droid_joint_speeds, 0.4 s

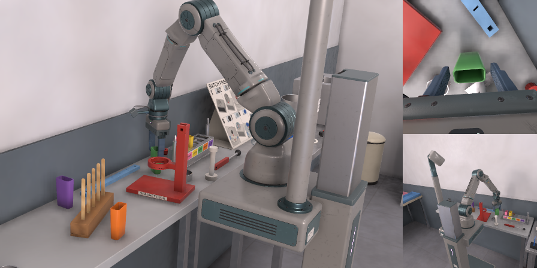R joints -1 39 -19 109 21 34 -87, 530 -120 82, 0 -1 -100, 83 -56 0, 72. Torso joints 553. Base. Camera -437 1356 701, 45 -84 -30, -87 -49 7

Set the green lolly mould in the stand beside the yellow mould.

[0.01, 0.03, 0.02, 0.00, 0.01, -0.03, -0.01, 0.35, 0.000, 0.000, 0.000, 0.000]
